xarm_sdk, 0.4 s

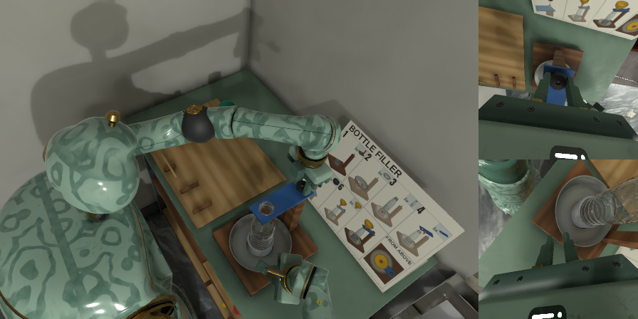R 394 -193 915, -2 46 -89, 59 72 36, 20. L 552 -78 1070, 0 0 -100, -5 -100 0, 30. Base. Camera 132 -391 1845, 34 49 -80, 84 -54 2
right.set_servo_cartesian([394.1, -193.4, 915.2, 157.8, -16.3, 147.4])
right.set_gripper_position(152)
left.set_servo_cartesian([552.2, -77.9, 1070.1, 179.9, -0.2, -2.8])
left.set_gripper_position(231)
base.move(0.0, 0.0, 0.0)

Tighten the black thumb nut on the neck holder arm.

right.set_servo_cartesian([393.9, -193.1, 915.2, 157.8, -16.3, 147.4])
left.set_servo_cartesian([551.4, -77.6, 1070.8, 179.9, -0.2, -3.6])
left.set_gripper_position(432)
